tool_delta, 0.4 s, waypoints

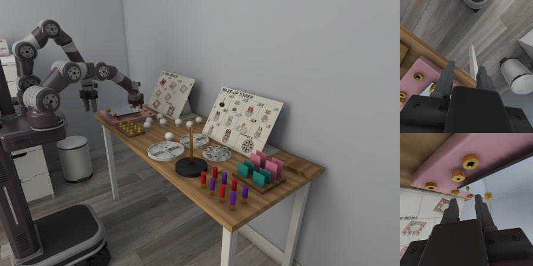R -406 506 1618, -8 71 70, -99 -1 -11, 32. L -659 491 1477, 0 100 -1, -94 0 33, 42. Base. Camera 600, 0 40 92, 100 -1 0

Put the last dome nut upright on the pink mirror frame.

R536492529500500500500 L500500500 B500500500
